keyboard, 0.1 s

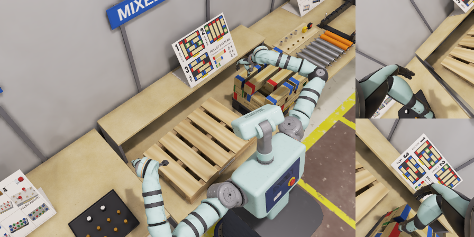R 254 1270 1264, 0 100 -1, -65 0 76, 66, tips 12 0 104, 18 78 105, 4 78 106. L -258 1179 614, 0 100 0, 67 0 -74, 81, tips 13 10 103, 18 -89 104, 3 -90 105. Base. Camera 1674, -7 80 60, 100 9 0

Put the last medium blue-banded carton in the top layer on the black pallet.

esc
